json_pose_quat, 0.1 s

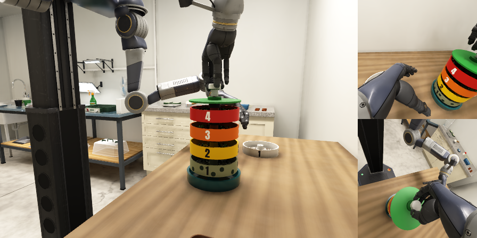R 470 2 265, 13 -19 -97, -54 81 -22, 24, tips 15 28 124, 22 67 126, 3 67 125, -12 61 122, -28 63 109. L 474 171 139, 0 -71 -71, -100 0 0, 96, tips 15 12 123, 21 -106 124, 4 -106 125, -13 -107 122, -28 -104 102. Base. Camera 605 -563 268, -38 91 -16, 92 38 -1
{"right": {"position": [0.470, 0.002, 0.265], "rotation": [0.033, -0.289, 0.951, -0.108], "gripper": 0.024, "thumb": [0.015, 0.028, 0.124], "index": [0.022, 0.067, 0.126], "middle": [0.003, 0.067, 0.125], "ring": [-0.012, 0.061, 0.122], "little": [-0.028, 0.063, 0.109]}, "left": {"position": [0.474, 0.171, 0.139], "rotation": [0.270, 0.653, -0.654, 0.272], "gripper": 0.096, "thumb": [0.015, 0.012, 0.123], "index": [0.021, -0.106, 0.124], "middle": [0.004, -0.106, 0.125], "ring": [-0.013, -0.107, 0.122], "little": [-0.028, -0.104, 0.102]}, "base": [0.000, 0.000, 0.000]}

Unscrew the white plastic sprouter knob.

{"right": {"position": [0.470, 0.001, 0.265], "rotation": [0.058, -0.518, 0.848, -0.100], "gripper": 0.009, "thumb": [0.018, 0.056, 0.114], "index": [0.020, 0.049, 0.120], "middle": [0.004, 0.059, 0.123]}, "left": {"position": [0.474, 0.171, 0.140]}}
